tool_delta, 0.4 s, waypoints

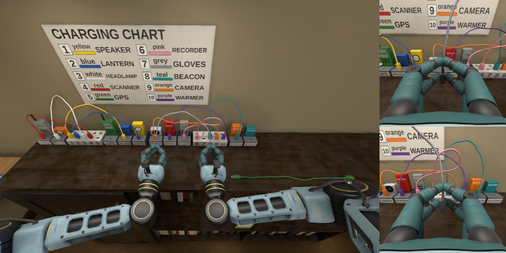R 79 460 359, 0 1 100, 100 0 0, 0, tips 19 -3 131, 19 6 132, -19 14 131, -19 -13 131. L -126 459 361, 0 0 100, 100 0 0, 0, tips 19 5 129, 19 -5 130, -19 -11 131, -19 11 131. Base. Head 0 43. Camera 572, 0 68 73, 100 0 0

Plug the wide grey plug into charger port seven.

R500504500500500500501t500528480i500459465m500459470r500540470 L501505500500500500500t500475483i500536471m500540470r500460471
